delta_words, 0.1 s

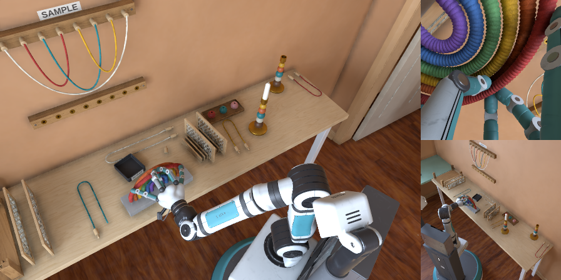R -149 1023 652, -55 0 84, 3 -100 1, 11, tips 0 -13 146, 100 -32 140, 7 11 145, -8 11 145, -96 -31 141. Base. Camera 1178, 3 78 62, 100 -4 0

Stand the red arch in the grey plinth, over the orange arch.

R down 2 close 11t500504498i502499498m499498499r501498499l499500500 B500500500
